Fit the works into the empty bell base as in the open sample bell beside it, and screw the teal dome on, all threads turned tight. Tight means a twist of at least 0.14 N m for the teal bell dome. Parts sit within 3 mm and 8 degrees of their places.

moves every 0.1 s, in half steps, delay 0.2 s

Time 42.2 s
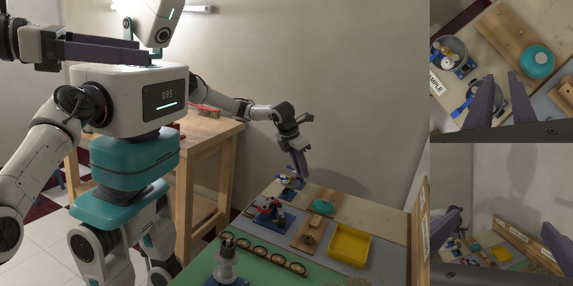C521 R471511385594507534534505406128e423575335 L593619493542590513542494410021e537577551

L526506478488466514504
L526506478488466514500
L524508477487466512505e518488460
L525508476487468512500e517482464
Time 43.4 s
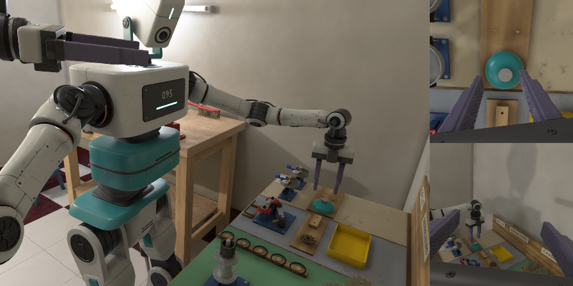C521 R471511385594507534534505406128e423575335 L609628478503600503594498467056e548571521

hold
hold
L500500500
L500502500500498500483
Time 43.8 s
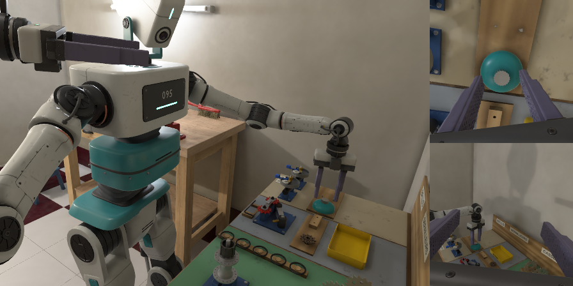C521 R471511385594507534534505406128e423575335 L610634477500600500597500474056e548573519

L500508500
L500514500500500500479
L500516500
L500512500
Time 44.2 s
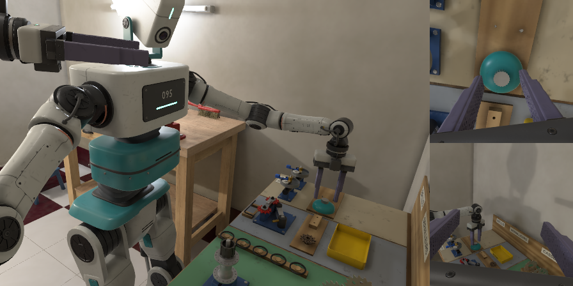C521 R471511385594507535534505406128e423575335 L610635477500600500597500475056e548573519

L500506500
hold
L500500500500500500465
hold
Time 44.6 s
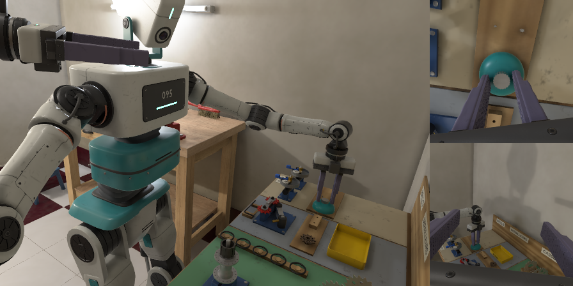C521 R471511385594507535534505406128e423575335 L610637477500600500597500475035e548574518

hold
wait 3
L500472500500498500500
L500442500500492500500
L497416503500484500500
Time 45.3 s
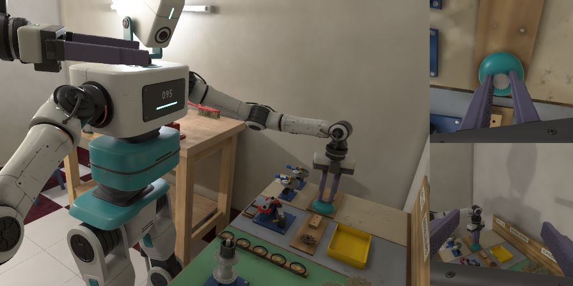C521 R471511385594507535534505406128e423575335 L610637477500600500597500475025e547574518

L485404509500478500500
L465416529500472500500
L442440548500468500500e491488587
L425470563499468502500e481484611
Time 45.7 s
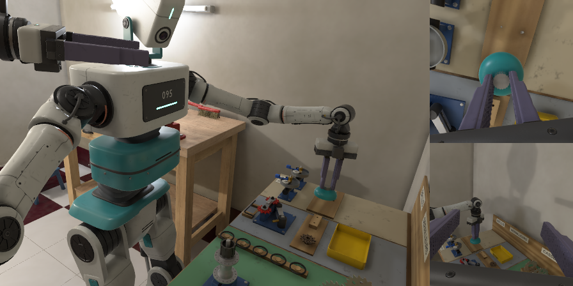C521 R471511385594507535534505406128e423575335 L609620478501600500599499485025e549569521

L417490568499468504500e471480615
L415504565500472504500e464480606
L423512557500476504500
L448526537499482504500
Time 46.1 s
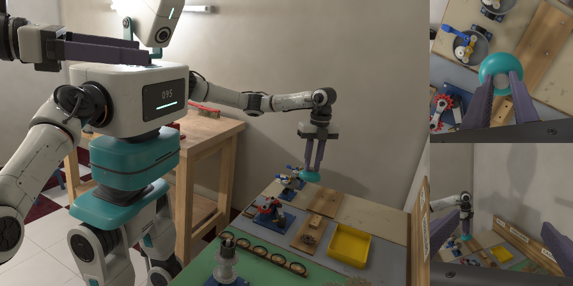C521 R471511385594507535534505406128e423575335 L594612490502600500600498509025e545566544

L475536518499490502500
L491528505
hold
hold
